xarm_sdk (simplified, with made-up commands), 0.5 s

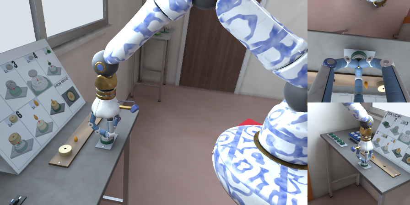R 567 129 27, 1 0 -100, 7 100 0, 1, tips 0 -9 132, 8 4 132, -7 4 132. Camera 172 584 487, 40 -78 -48, -87 -49 8
arm.set_servo_cartesian([566.8, 129.0, 26.7, 179.9, 0.3, 176.0])
arm.set_gripper_position(8)
arm.move_thumb(0.0, -8.9, 132.0)
arm.move_index(7.7, 4.0, 132.2)
arm.move_middle(-7.5, 4.1, 132.5)

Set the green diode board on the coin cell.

arm.set_servo_cartesian([577.5, 150.7, 51.6, 179.9, 0.3, 175.0])
arm.set_gripper_position(103)
arm.move_thumb(0.0, -18.8, 131.9)
arm.move_index(16.0, 9.7, 132.2)
arm.move_middle(-16.8, 9.8, 132.5)
